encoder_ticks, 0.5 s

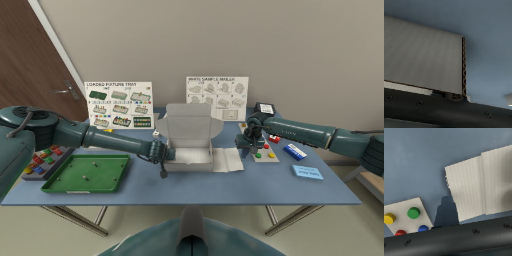R joints 76 44 -94 84 -99 75 -137, 507 -255 50, 0 -1 -100, 3 100 -1, 0. L joints 88 28 -125 100 -138 52 -82, 518 127 21, 52 -2 -86, 1 100 -1, 9. Torso joints 480. Base. Head 0 40. Camera 112 -1 558, 77 0 -64, 0 -100 0
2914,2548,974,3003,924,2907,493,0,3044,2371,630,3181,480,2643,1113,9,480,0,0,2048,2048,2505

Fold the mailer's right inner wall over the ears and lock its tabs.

2873,2537,964,2956,910,2860,466,0,3021,2369,625,3172,429,2639,1141,0,479,0,0,2048,2048,2505
